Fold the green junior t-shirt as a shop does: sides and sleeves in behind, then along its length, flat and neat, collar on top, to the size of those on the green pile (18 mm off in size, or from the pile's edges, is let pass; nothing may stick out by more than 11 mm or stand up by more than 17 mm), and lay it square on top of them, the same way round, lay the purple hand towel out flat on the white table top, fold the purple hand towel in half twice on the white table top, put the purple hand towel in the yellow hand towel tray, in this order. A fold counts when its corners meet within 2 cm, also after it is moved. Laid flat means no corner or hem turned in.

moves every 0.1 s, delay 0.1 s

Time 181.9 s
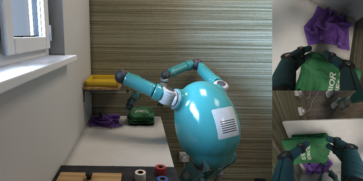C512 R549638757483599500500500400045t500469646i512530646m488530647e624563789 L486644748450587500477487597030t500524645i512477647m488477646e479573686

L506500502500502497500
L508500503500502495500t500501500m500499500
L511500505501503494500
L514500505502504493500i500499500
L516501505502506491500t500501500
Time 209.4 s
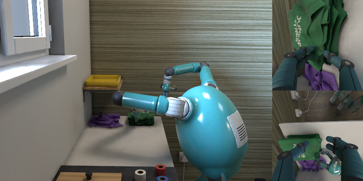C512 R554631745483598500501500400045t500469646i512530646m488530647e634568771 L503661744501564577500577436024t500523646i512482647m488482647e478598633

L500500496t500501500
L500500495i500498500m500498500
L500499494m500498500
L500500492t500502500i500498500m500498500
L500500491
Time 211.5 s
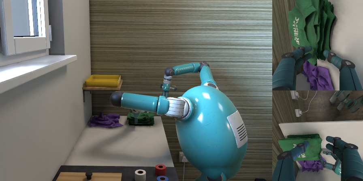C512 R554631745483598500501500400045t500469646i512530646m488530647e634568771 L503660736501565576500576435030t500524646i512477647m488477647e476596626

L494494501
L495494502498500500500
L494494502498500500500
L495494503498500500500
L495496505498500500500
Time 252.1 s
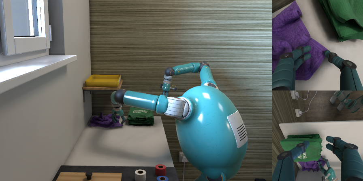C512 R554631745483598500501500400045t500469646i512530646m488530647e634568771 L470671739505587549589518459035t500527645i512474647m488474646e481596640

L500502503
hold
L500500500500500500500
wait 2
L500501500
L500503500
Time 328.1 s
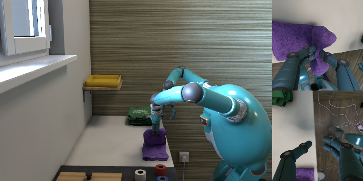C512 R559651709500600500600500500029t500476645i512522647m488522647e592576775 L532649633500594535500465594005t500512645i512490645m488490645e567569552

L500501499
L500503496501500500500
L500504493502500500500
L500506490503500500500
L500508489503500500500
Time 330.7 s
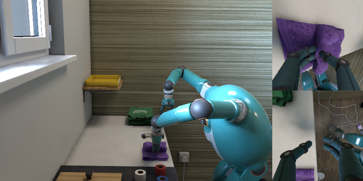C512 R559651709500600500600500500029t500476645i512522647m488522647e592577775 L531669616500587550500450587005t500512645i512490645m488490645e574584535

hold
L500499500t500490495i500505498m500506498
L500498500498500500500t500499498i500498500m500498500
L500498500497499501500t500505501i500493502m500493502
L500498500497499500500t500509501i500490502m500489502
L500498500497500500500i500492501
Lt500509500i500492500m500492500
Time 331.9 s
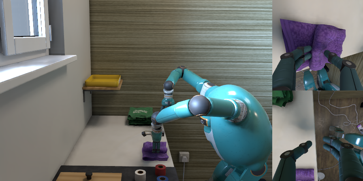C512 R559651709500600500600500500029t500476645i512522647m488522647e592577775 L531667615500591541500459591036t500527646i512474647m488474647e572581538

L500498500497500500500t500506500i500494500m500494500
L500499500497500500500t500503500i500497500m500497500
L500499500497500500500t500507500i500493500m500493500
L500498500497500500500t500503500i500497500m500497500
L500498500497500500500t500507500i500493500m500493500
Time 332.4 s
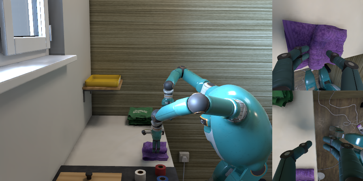C512 R559651709500600500600500500029t500476645i512522647m488522647e592577775 L531666615499593536500464593050t500534646i512467647m488467647e571579540

L500498500498500500500t500503500i500497500m500496500
L500498500498500500500t500507500i500493500m500492500
L500498500497500500500t500503500i500497500m500497500
Lt500505500i500494500m500495500
L500500500499500500500
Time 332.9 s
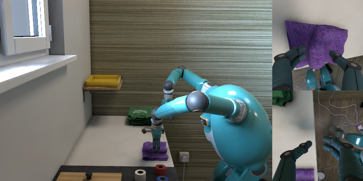C512 R559651709500600500600500500029t500476645i512522647m488522647e592577775 L531665615500595532500468595062t500540646i512461647m488461647e571577542

L500500499499500500500t500503500
L500499497498500500500t500501500i500499500m500499500
L500499494498500500500
L500499491497500500500t500499500
L500499488496500500500i500501500e503493500
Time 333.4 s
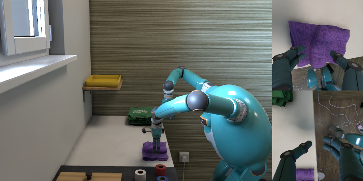C512 R559651709500600500600500500029t500476645i512522647m488522647e592577775 L531665613500596528500472596067t500542646i512458647m488459647e571576541

L500498487496500500500m500501500
L500498487495500500500t500496500i500503500m500503500
L500499486495500500500t500498500i500502500m500502500
L500498487495500500500t500497500i500503500m500503500
L500498487495500500500t500499500i500501500m500501500
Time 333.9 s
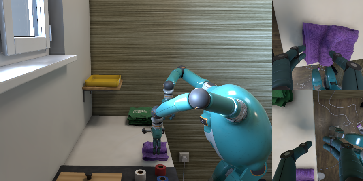C512 R559651709500600500600500500029t500476645i512522647m488522647e592576775 L531664606499598521500479598062t500540646i512460647m488461647e573574541

L500498487495500500500t500500499
L500498487496500500500t500500499i500501500
L500499488496500500500t500501500
L500499489496500500500t500500501
L500499493
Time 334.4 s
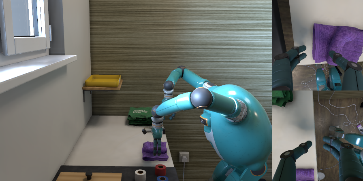C512 R559651709500600500600500500029t500476645i512522647m488522647e592576775 L532663599500599513500487599061t500540645i512462647m488461647e575573539

L500499496499500500500
L500500498499500500500
hold
hold
L500499501499500500500
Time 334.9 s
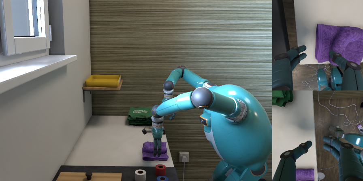C512 R559651709500600500600500500029t500476645i512522647m488522647e592576775 L532663597500599511500489599061t500539646i512462647m488461647e575572539

L499497502498500500500t500501500i500499500
L498494505497500500500
L498491507496500500500t500502500i500498500m500499500
L497488510493500500500
L496487513492500500500t500502500i500498500m500497500
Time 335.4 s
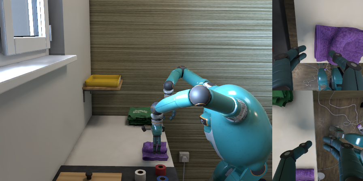C512 R559651709500600500600500500029t500476645i512522647m488522647e592576775 L531659600499600503500497600063t500541646i512460647m488461647e572569544

L495488514491500500500
L495490514491500500500t500503500i500497500m500497500e487488530
L495493515491500500500
L496495515491500500500i500497500m500498500
L496497517491500500500
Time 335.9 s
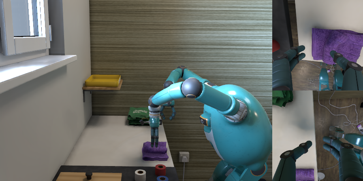C512 R559651709500600500600500500029t500476645i512522647m488522647e592576775 L528654607500599488500512599068t500543646i512458647m488458647e567565556

L495499519491500500500t500502500m500498500
L495501521492500500500
L495503522492500500500i500498500m500498500
L495504521492500500500
L495505520493500500500t500502500m500498500
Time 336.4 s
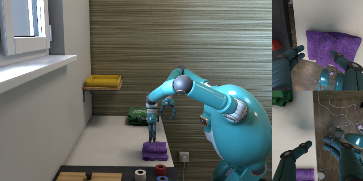C512 R559651709500600500600500500029t500476645i512522647m488522647e592576775 L525654617500596472500528596072t500545646i512456647m488456647e560564574

L496505515493500500500
L498506509493500500500
L499510503
L500514500
L500514498
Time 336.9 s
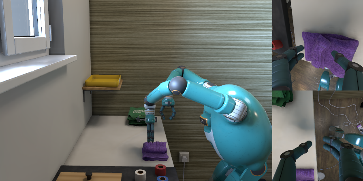C512 R559651710500600500600500500029t500476645i512522647m488522647e592576775 L524658622500593462500538593075t500547646i512455647m488455647e556568587

L500512498
L500509499
L500506499
L500503498
L500501497
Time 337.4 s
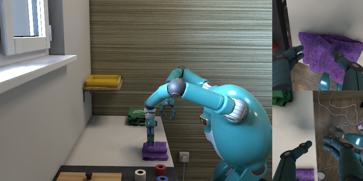C512 R559651709500600500600500500029t500476645i512522647m488522647e592576775 L524663622500593463500537593075t500547646i512455647m488455647e555571587

L500500495e501497499
L500500492
L500500490
R500500500 L500501488
L500501487
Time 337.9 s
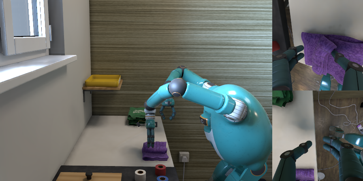C512 R559651709500600500600500500029t500476645i512522647m488522647e592576775 L524664617500593463500537593075t500547646i512455647m488455647e556570584

L499500486
L500500486
L500500486
L500499486
L500498486
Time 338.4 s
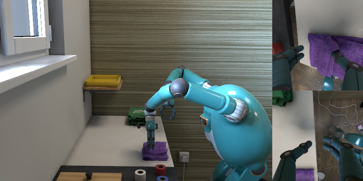C512 R559651710500600500600500500029t500476645i512522647m488522647e592576775 L524664610500593463500537593075t500547646i512455647m488455647e557569579

L500497486
L500497486
L500497486
L500496486
L500496486
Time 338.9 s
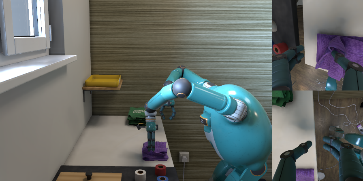C512 R559651710500600500600500500029t500476645i512522647m488522647e592576775 L524662602500593463500537593075t500547646i512455647m488455647e559568572

L500497486e505495491
L501497486
L501497487
L500498486
L500498486
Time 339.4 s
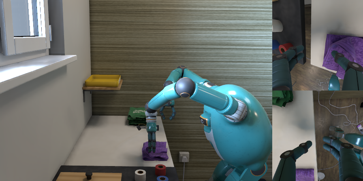C512 R559651710500600500600500500029t500476645i512522647m488522647e592576775 L524660595500593463500537593075t500547646i512455647m488455647e561566566

L500498487
L500497488
L500498490
L499499492
L499499494
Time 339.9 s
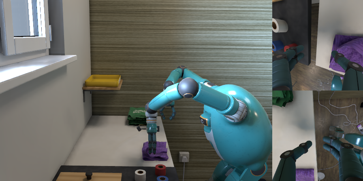C512 R559651709500600500600500500029t500476645i512522647m488522647e592576775 L524659588500593463500537593075t500547646i512455647m488455647e564566561

L500499496
hold
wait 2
L500499501
L500496502
L501492504
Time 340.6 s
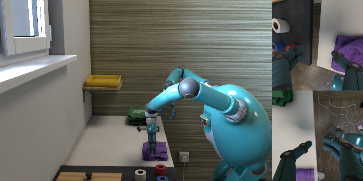C512 R559651710500600500600500500029t500476645i512522647m488522647e592576775 L524659587500593463500537593075t500547646i512455647m488455647e564565559

L501489505
L501486507
L501484510
L502485512e501490511
L502489513499501500500e500492511
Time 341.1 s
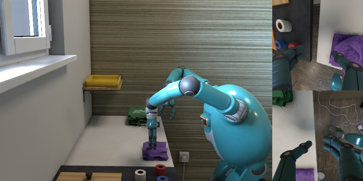C512 R559651709500600500600500500029t500476645i512522647m488522647e592576775 L525652591500593463500537593075t500547646i512455647m488455647e565562561

L502494516e497496513
L502499518
L501500520
L501501523
L502502525
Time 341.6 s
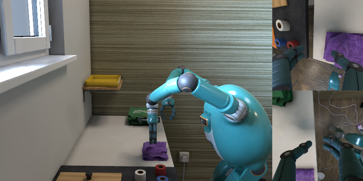C512 R559651709500600500600500500029t500476645i512522647m488522647e592576775 L526649601500592462500538592075t500547646i512455647m488455647e563560570

L502503525
L501503524
L501503522
L501503518
L501504514
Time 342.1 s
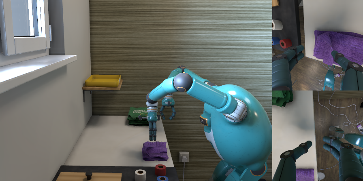C512 R559651710500600500600500500029t500476645i512522647m488522647e592576775 L526651614500592462500538592075t500547646i512455647m488455647e560562579

L500507509
L500511505
L500515503e496506508
L500518503
L500517502
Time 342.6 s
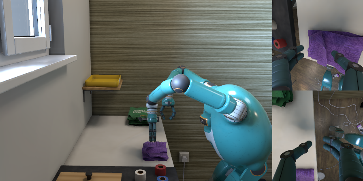C512 R559651709500600500600500500029t500476645i512522647m488522647e592576775 L526656617500592462500538592075t500547646i512455647m488455647e558565583

L500515501
L500510500
L500506500
L500502499
L500501497
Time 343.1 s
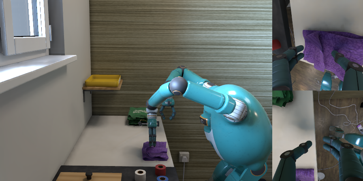C512 R559651709500600500600500500029t500476645i512522647m488522647e592576775 L526662618500592462500538592075t500547646i512455647m488455647e556568585

L500500495
L500500493
L500500491
L500500489
L499500487
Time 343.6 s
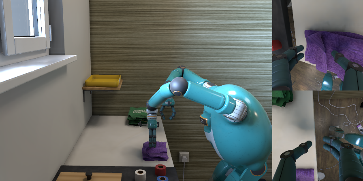C512 R559651710500600500600500500029t500476645i512522647m488522647e592576775 L526663614500592462500538592075t500547646i512455647m488455647e557568581

L500499486
L500499486
L499499487
L499498487
L499497487
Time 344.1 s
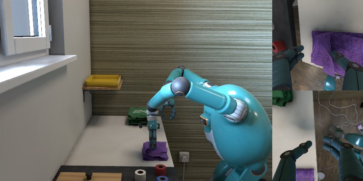C512 R559651709500600500600500500029t500476645i512522647m488522647e592576775 L526662608500593462500538593075t500547646i512455647m488455647e558567576

L499497486
L499498486e504497490
L499499487e504496492
L498500487
L498500487
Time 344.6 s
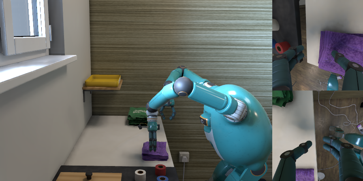C512 R559651709500600500600500500029t500476645i512522647m488522647e592576775 L526661600500593462500538593075t500547646i512455647m488455647e560566570

L498501486
L498500486
L498500486
L498500487
L499500487
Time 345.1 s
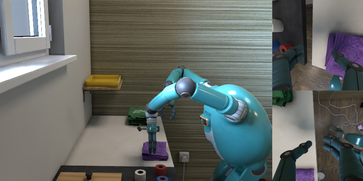C512 R559651709500600500600500500029t500476645i512522647m488522647e592576775 L525661593500593462500538593075t500547646i512455647m488455647e562566565

L499500487
L499500488
L499500489
L500500492
L500500495
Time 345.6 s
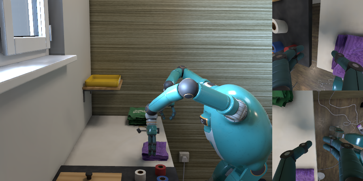C512 R559651709500600500600500500029t500476645i512522647m488522647e592576775 L524661586500593462500538593075t500547646i512455647m488455647e564566560

L500500497
hold
hold
hold
L500499500501499500500
L499498501501498500500
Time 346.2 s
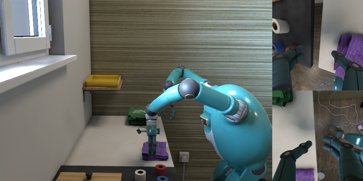C512 R559651710500600500600500500029t500476645i512522647m488522647e592576775 L524661585500592462500538592075t500547646i512455647m488455647e564566559

L499497501501496501500t500496500i500503500m500503500
L499496502502494502500t500498500i500501500m500502500
L499494503503492502500t500497500i500503500m500503500
L499493503503491502500i500501500e503495500
L499492504504489503500t500497500i500503500m500502500
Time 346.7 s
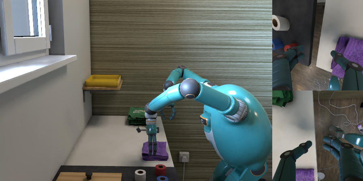C512 R559651710500600500600500500029t500476645i512522647m488522647e592576775 L524659586501594465491535593071t500545646i512456647m488457647e565566558

L498491505505487504500i500502500m500502500
L497491506505486504500t500497500i500503500m500503500
L498493506505485504500
L498494506505485504500t500497499i500503499
L498494506505485504500i500502500m500502500
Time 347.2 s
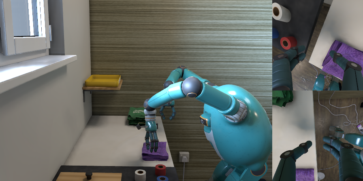C512 R559651709500600500600500500029t500476645i512522647m488522647e592577775 L523655588502596474467525591065t500541646i512460647m488460647e567563556

L497496507505486504500t500496499i500503499m500503499
L498497507505486504500t500499500i500502500m500503500
L498499508505485503500t500497500i500503500m500502500
L497500508504485502500t500499500m500502500
L496501508504485501500t500497500i500502500m500502500e497499506
